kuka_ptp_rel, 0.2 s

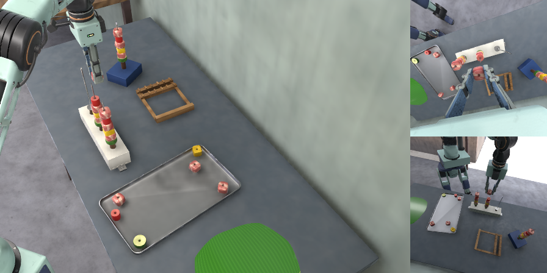R joints 11 41 29 70 -19 75 58, 616 56 282, -1 -1 -100, 66 75 -1, 28. Torso joints 377. Base. Camera -187 -550 1042, 65 22 -73, 33 -95 1

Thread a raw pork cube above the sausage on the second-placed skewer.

PTP_REL {A1 -1.06, A2 0.83, A3 -0.05, A4 -1.32, A5 -0.36, A6 0.41, A7 0.01}
GRIP(24.1)
